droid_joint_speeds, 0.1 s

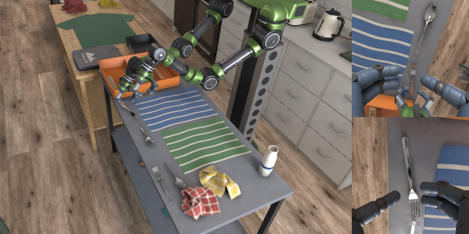R joints -19 56 42 -7 -59 -170, 794 10 62, 0 0 -100, -98 -18 0, 29, tips 0 -24 130, 12 22 131, -12 22 131. L joints -7 49 82 -11 -92 -167, 740 159 203, 0 1 -100, 98 17 0, 29, tips 0 24 129, 12 -23 130, -12 -23 130. Torso joints 550. Base. Camera 1150 1271 1083, -36 -67 -65, -90 43 5

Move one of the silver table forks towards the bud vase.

[-0.01, 0.05, -0.18, 0.02, 0.14, -0.03, 0.77, 0.000, 0.000, 0.000, 0.000, 0.000, 0.000, 0.000, 0.000, 0.000, 0.00, 0.00, 0.00, 0.00, 0.00, 0.00, 0.77, 0.000, 0.000, 0.000, 0.000, 0.000, 0.000, 0.000, 0.000, 0.000, 0.000, 0.000, 0.000, 0.00]
